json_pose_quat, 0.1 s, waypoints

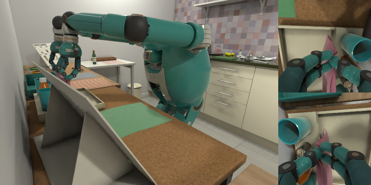R 611 -201 971, 14 1 -99, -99 -5 -15, 0, tips 0 -12 147, 12 1 147, -12 0 146. L 588 -5 969, 13 0 -99, 99 5 13, 0, tips 0 17 143, 12 5 143, -12 7 143. Base. Camera 692 765 1138, -49 -81 -32, -86 51 1
{"right": {"position": [0.611, -0.201, 0.971], "rotation": [0.053, -0.722, 0.688, -0.049], "gripper": 0.000, "thumb": [0.000, -0.012, 0.147], "index": [0.012, 0.001, 0.147], "middle": [-0.012, 0.000, 0.146]}, "left": {"position": [0.588, -0.005, 0.969], "rotation": [0.047, 0.687, 0.724, 0.047], "gripper": 0.000, "thumb": [0.000, 0.017, 0.143], "index": [0.012, 0.005, 0.143], "middle": [-0.012, 0.007, 0.143]}, "base": [0.000, 0.000, 0.000]}

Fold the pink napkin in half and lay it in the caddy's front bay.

{"right": {"position": [0.622, -0.211, 0.958], "rotation": [0.051, -0.718, 0.692, -0.049], "thumb": [0.000, 0.012, 0.135], "index": [0.012, -0.014, 0.138], "middle": [-0.012, -0.015, 0.138]}, "left": {"position": [0.598, -0.016, 0.956], "rotation": [0.046, 0.691, 0.720, 0.046], "gripper": 0.001, "thumb": [0.000, 0.005, 0.138], "index": [0.012, 0.014, 0.139], "middle": [-0.012, 0.014, 0.139]}, "base": [0.000, 0.000, -0.001]}
